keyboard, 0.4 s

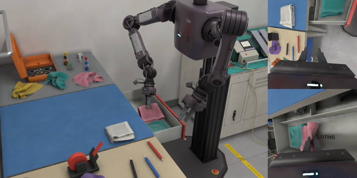R 77 1006 1514, -8 86 -50, -37 44 82, 10. L 236 852 1178, -49 86 -13, 79 50 36, 32. Base. Camera 1744, 0 50 86, 100 1 0

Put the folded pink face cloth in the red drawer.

R> a12 f32 w28 x5
